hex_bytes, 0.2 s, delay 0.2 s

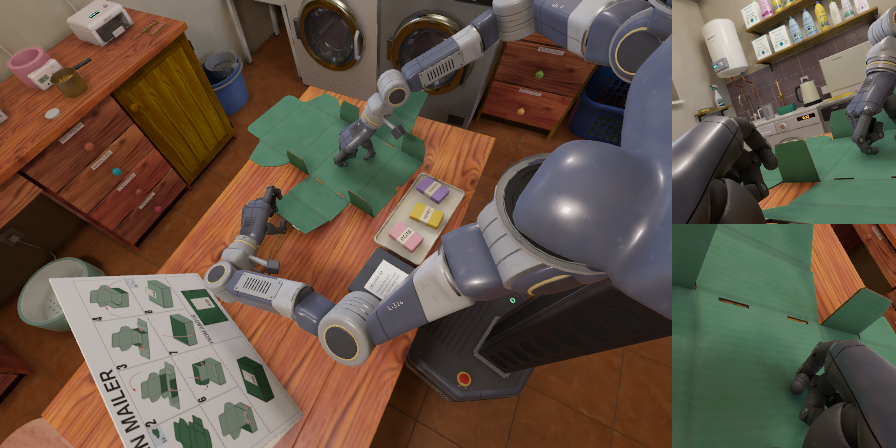R -16 731 614, 0 100 0, -95 1 -31, 30, tips 15 16 107, 16 78 107, 6 44 74, -10 40 66, -22 39 60. L -200 670 431, 40 66 63, 4 68 -74, 30, tips 16 -16 107, 16 -79 108, 6 -43 74, -10 -40 66, -21 -39 60. Base. Camera 1550, -9 87 49, 99 10 0

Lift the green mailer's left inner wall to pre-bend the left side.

800800800800800800A818008008008008008008008008008008008008008008008947057CE800800800B01800800800800800800800800800800800800800800800800800800
